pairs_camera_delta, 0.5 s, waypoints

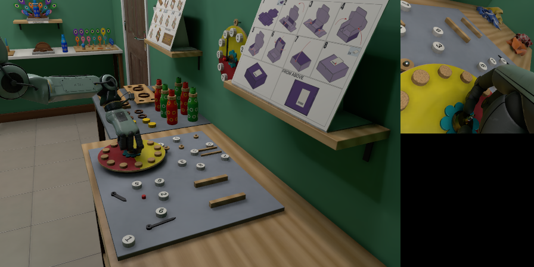R -261 69 1191, -2 91 41, 62 33 -71, 9, tips 23 35 129, 29 75 131, 8 52 77, -13 50 69. Base. Camera 610, 2 -91 -42

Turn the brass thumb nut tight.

position x=+2 y=-1 z=+3 rotation rx=-0.3 ry=+21.9 rz=+9.8 grip=-9 thumb thumb_x=+3 thumb_y=+19 thumb_z=-9 index index_x=-2 index_y=-19 index_z=-11 middle middle_x=+0 middle_y=+2 middle_z=-2 ring ring_x=-1 ring_y=+2 ring_z=-2 | base forward=+0 left=+0 turn_left=+0.0
